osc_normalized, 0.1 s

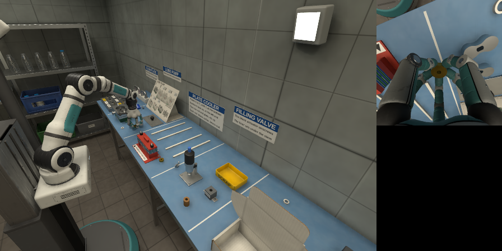R 489 424 75, 0 0 -100, 89 45 0, 23, tips 0 -20 145, 19 -4 145, 12 15 144, -12 15 144, -19 -6 145. Base. Camera 323 -829 786, 38 77 -51, 90 -44 0

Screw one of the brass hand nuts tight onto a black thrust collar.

[-0.001, 0.000, 0.054, -0.001, 0.001, 0.028, 0.90, 0.000, 0.000, 0.000, 0.000, -0.008, 0.000, -0.007, 0.007, 0.000, 0.000, 0.000, 0.000, 0.000, 0.000, 0.000, 0.000, 0.000, 0.000]
